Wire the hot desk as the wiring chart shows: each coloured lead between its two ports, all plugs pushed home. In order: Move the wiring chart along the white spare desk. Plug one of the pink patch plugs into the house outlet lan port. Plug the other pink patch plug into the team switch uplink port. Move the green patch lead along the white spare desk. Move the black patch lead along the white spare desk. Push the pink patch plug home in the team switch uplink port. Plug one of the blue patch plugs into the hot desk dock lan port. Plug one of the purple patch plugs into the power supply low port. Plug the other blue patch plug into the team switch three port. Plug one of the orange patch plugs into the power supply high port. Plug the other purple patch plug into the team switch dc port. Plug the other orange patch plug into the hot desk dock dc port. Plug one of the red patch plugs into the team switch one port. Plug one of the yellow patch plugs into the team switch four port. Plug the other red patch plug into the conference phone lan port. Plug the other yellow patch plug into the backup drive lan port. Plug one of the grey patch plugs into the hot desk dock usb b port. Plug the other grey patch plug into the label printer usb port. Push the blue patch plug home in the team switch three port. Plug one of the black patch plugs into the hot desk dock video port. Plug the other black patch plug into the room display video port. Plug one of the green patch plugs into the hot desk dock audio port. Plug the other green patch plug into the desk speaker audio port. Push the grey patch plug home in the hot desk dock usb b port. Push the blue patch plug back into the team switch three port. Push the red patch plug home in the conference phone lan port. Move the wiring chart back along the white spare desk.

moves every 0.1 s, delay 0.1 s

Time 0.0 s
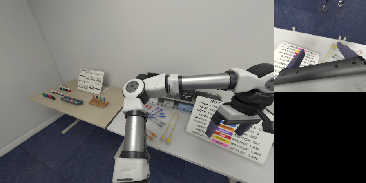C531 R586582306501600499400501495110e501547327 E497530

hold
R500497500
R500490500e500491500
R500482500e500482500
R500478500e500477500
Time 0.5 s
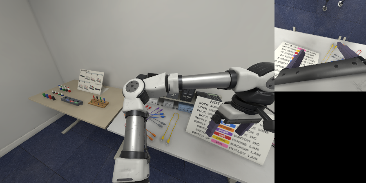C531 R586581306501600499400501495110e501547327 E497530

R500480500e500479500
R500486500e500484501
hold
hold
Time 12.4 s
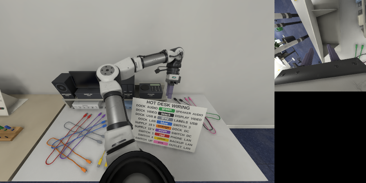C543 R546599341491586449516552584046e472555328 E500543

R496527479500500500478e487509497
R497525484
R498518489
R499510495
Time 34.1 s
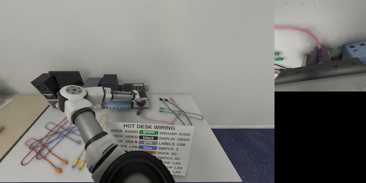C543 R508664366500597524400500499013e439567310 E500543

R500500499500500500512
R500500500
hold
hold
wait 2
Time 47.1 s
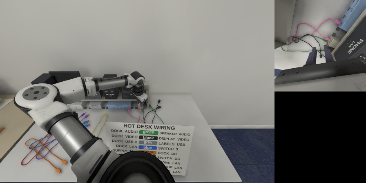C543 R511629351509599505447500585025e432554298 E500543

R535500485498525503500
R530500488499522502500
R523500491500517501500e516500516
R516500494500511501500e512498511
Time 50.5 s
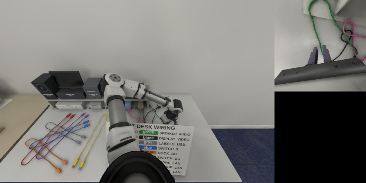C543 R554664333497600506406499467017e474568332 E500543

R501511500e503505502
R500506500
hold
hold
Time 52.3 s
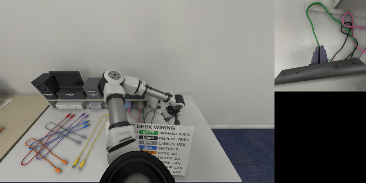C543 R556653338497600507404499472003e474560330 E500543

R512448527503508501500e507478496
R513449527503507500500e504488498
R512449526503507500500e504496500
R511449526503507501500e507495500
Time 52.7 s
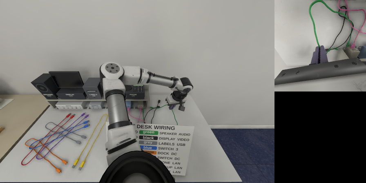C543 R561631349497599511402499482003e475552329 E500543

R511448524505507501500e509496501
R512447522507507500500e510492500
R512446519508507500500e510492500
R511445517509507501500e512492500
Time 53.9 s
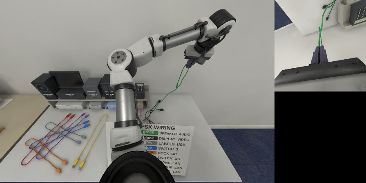C543 R575562373505590543401499512003e489538326 E500543

R511444504510507498500e516489496
R511443502510507498500e516489495
R512444500510507498500e517488494
R512444500510506497500e518488494
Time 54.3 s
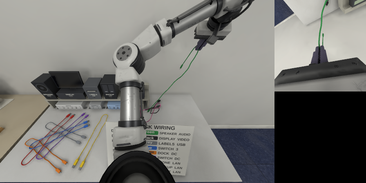C543 R580538375512583555402499522003e496534325 E500543

R510447500509506497500e517488493
R509453501509505497500e516490493
R507463500507504498500e515494495
R506474500505503499500e511496496
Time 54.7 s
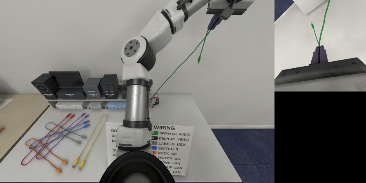C543 R584516375520575563405500531003e503529322 E500543

R503486500503502499500
R501494500
hold
hold
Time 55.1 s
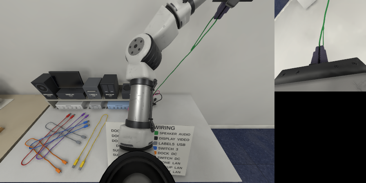C543 R586509375523572566406499534003e506527321 E500543

hold
hold
hold
hold
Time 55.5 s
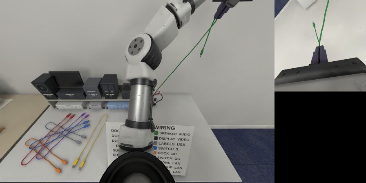C543 R586509375523571566406499533003e506527321 E500543

hold
hold
hold
hold
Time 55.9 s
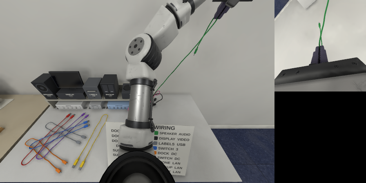C543 R586509375523572566406499533003e506527321 E500543

hold
hold
hold
hold
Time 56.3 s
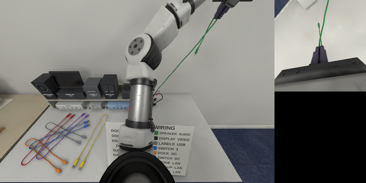C543 R586509375523572566406499533003e506527321 E500543

hold
E496500
E477500
E446500
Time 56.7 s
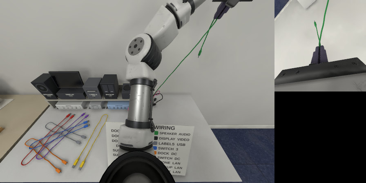C543 R585509375523572566406499533003e506527321 E500543

E413500
E389500
E382500
E393500
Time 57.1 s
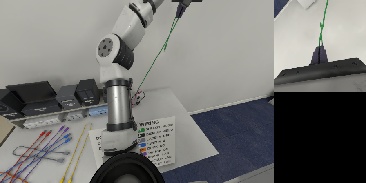C543 R539509393503572570400499504003e479527318 E483543

E423500
hold
hold
hold
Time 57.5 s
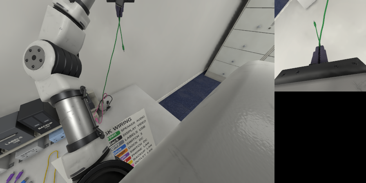C543 R474509395476572566406499466003e447527302 E461543

hold
hold
hold
hold
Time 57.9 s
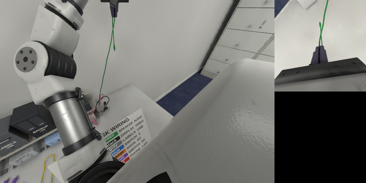C543 R472509394475572565406499465003e447527302 E460543

hold
hold
hold
hold
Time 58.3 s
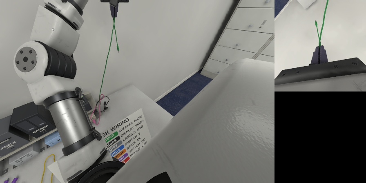C543 R472509394475572565406499465003e447527302 E460543

hold
hold
hold
hold
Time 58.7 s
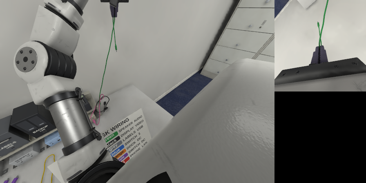C543 R472509394475572565406499465003e447527302 E460543

hold
hold
hold
hold
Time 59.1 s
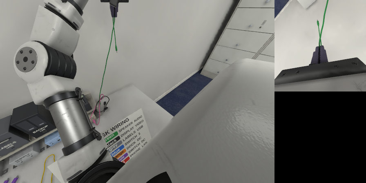C543 R472509394475572565406499465003e447527302 E460543

hold
hold
R504494503503502501500
R507488506506504502500e502503504
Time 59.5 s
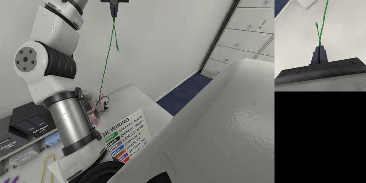C543 R472509394475572565406499465003e447527302 E460543

R509485507507505502500e504506508
R509485508508505502500e503505507
R510484508508505502500e504505507
R510484507508505502500e504506508
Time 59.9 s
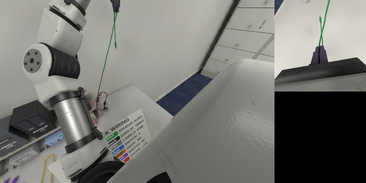C543 R476504397478565573404500471003e448529304 E460543

R509485508508505502500e504506507
R508486508508505502500e503506507
R507487507507504502500e504506507
R506489505506503501500e503505506
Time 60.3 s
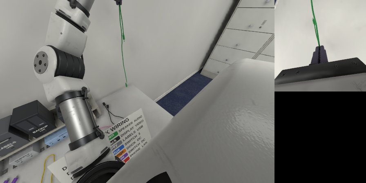C543 R479497401482555581402500478003e450531307 E460543

R504494503503502501500e502503503
hold
R500500500
hold
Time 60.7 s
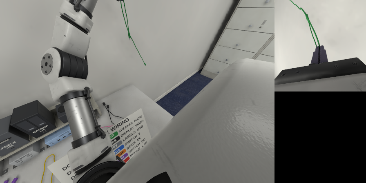C543 R481494402484551585402499482003e451533309 E460543

hold
hold
hold
hold
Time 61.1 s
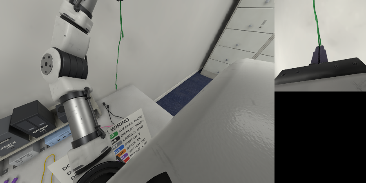C543 R481494402484551584402499482003e450533309 E460543

hold
hold
hold
hold
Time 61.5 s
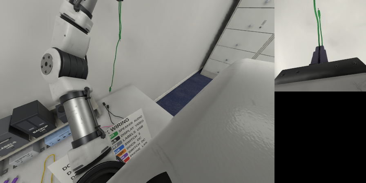C543 R481495402484551584402499482003e451533309 E460543

hold
hold
hold
hold
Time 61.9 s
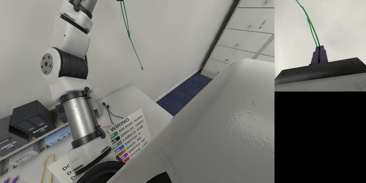C543 R481494402484551584402499482003e451533309 E460543

hold
hold
hold
hold
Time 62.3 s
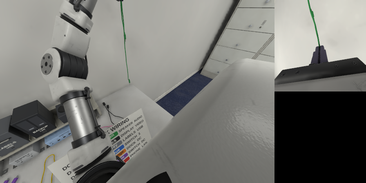C543 R481495402484551584402499482003e451533309 E460543

hold
hold
hold
hold
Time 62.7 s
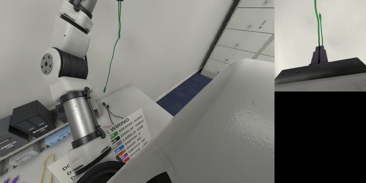C543 R481495402484551584402499482003e451533309 E460543

hold
hold
hold
hold
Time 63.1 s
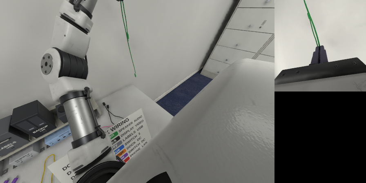C543 R481494402484551584402499482003e451533309 E460543

hold
hold
hold
hold
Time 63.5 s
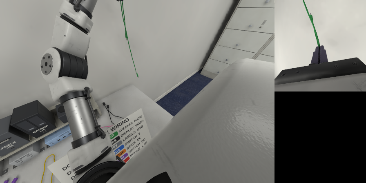C543 R481494402484551584402499482003e451533309 E460543

hold
hold
hold
hold
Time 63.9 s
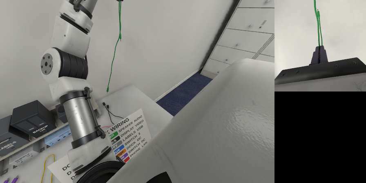C543 R481495402484551584402499482003e451533309 E460543

hold
R498510505497498499500
R495522511493496498500
R493534517490495498500
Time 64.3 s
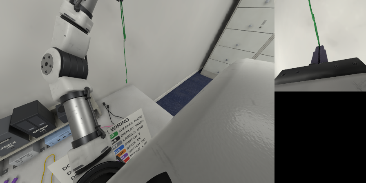C543 R481496403483552584402499481003e451533309 E460543

R491540519488494498500
R490543520487493497500
R490543520487492496500
R491543520488492496500
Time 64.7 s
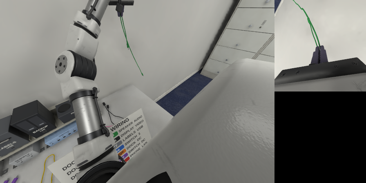C543 R477512410479566572404499472003e455536314 E460543

R491543520488492496500
R492545518488492495500e520506512
R496545514488493495500e519506510
R503545505489492495500
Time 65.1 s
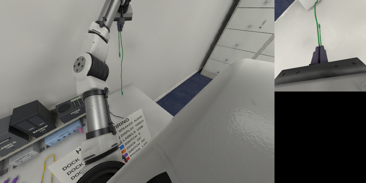C543 R474530418476580556408500461003e463540319 E460543

R510545496490491495500
R517544487491492496500
R521541482492492496500
R522540479493492496500e486522503
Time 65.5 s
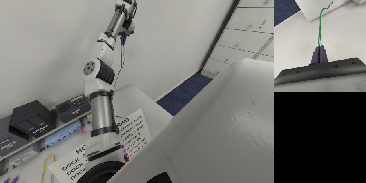C543 R477549418476588541413499451003e465548323 E460543

R523539478494492495500e484513500
R523539478494492495500e484506497
R524540478493492495500e487502495
R524540479493492495500e489500495
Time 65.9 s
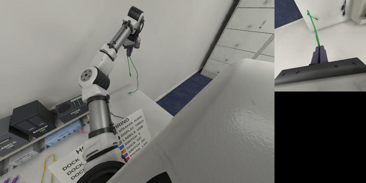C543 R487566409477592530420499441003e459555323 E460543

R523539479494492494500e489496494
R523539478494492494500e490498495
R523540478494492494500e492500496
R524540479494492494500e495508500
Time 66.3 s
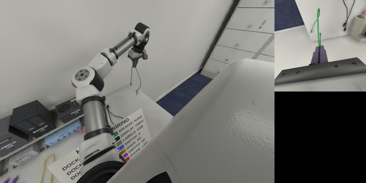C543 R498585398481596518428499430003e453554321 E460543

R523540479495492494500e495515502
R523540478495492495500
R523540478496493495500
R524540477497494496500
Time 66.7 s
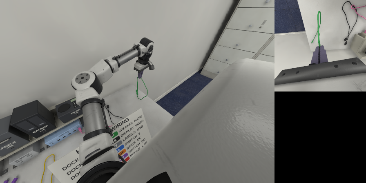C543 R506600390486598510436499423003e452559321 E460543

R524540477498495498500e499519503
R525540477499496498500
R526539477499497498500
R525540477499497498500
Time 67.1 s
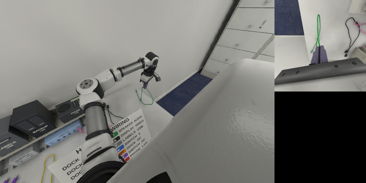C543 R518619380489599507442499418003e451571323 E460543

R525540477499496499500e506519504
R525540476499496499500
R525539477499496499500
R525540477499496498500
